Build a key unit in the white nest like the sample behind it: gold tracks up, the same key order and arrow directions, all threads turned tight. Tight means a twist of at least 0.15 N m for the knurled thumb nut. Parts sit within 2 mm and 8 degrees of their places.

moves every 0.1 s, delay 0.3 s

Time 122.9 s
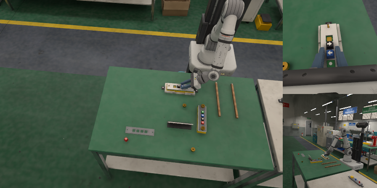C557 R568792454425565507510500600026e623675498

R487479488500499500500
R475481477500497500511
R467487468500494501500
R463493464500491502500
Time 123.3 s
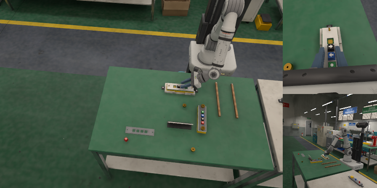C557 R566787452425565507509500600026e623673502

R462497461500489502500
R461499461500488502500
R461499461499487502500
R462500460499487502500
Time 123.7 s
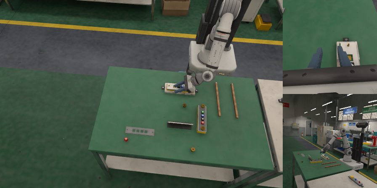C557 R550783437423564498497500600037e617676497

R462500461499487502500
R462500461499487502500
R462499461499488502500
R462499460499488502500
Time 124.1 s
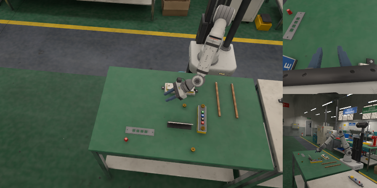C557 R534783420423562484479500598037e608681490

R462500460499487502500
R463500460499487502500
R463500461499487502500
R463499461499487502500
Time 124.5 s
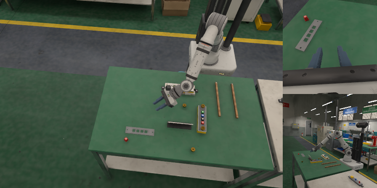C557 R517782403426560470462500593037e599688483

R463499460498488502500
R463500461498488502500
R467500464499488502500
R471499468499490501500
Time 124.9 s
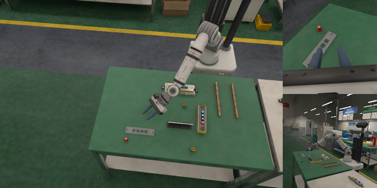C557 R501782386431558456446499584037e588699476

R477498474498492501500
R481500479498493501500
R483501482499495501500
R484503482500496500500
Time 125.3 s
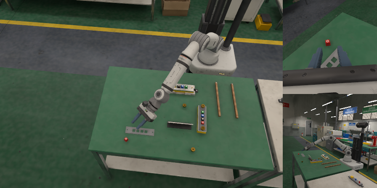C557 R488782373437556446435499576037e579710471

R484511483500496500500
R485517485
R490519491
R497516496
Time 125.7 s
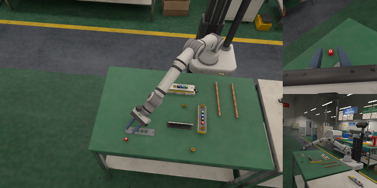C557 R481784365440555442430500571037e573721467

R500508499499499501500
R500503500
hold
hold
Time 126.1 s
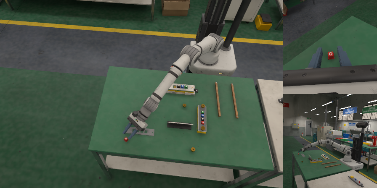C557 R479791363441555441429500571037e571728465

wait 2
R497508497
R494516494
R494520494
R497515497500500500500
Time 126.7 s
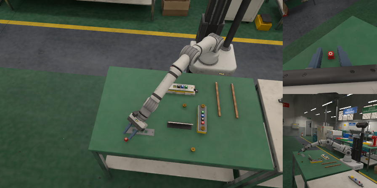C557 R479791363441554440429500570037e570730464

R499507500
hold
hold
R501500500500500500476
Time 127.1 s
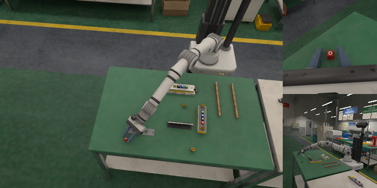C557 R477799361441555441429499570037e569736463

hold
hold
hold
hold
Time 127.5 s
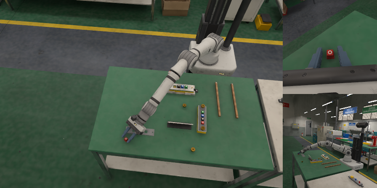C557 R477799361441555441429499570030e569736463

hold
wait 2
R500491500
R500482501
R504470505500502500500
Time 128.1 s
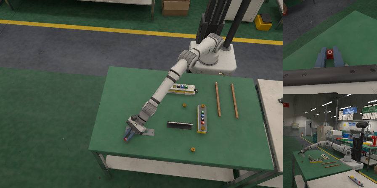C557 R477799361441555441429499570016e569736463

R508464510500504500500
R513469515500505500500
R515481519500505500500
R516491520500505500500
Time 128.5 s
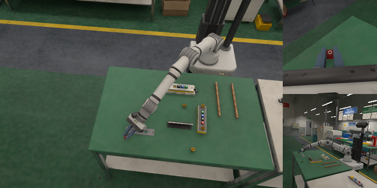C557 R478788363439554442431500572016e572727465

R517494521500506500500
R519497523500507499500
R522499526500508499500
R527500532501509500500
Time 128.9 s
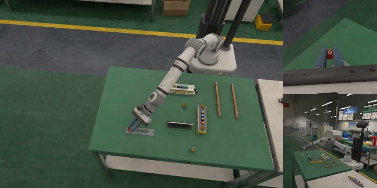C557 R485782371435554447437500577016e578713469

R531500538501510500500
R534500541500512500500
R535500542500512500500
R535501542500512500500
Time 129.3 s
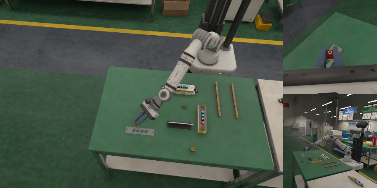C557 R496782385429555456447499585016e586701475

R534501542500512499500
R534501542501513499500
R535501542501513500500
R535501543500512500500
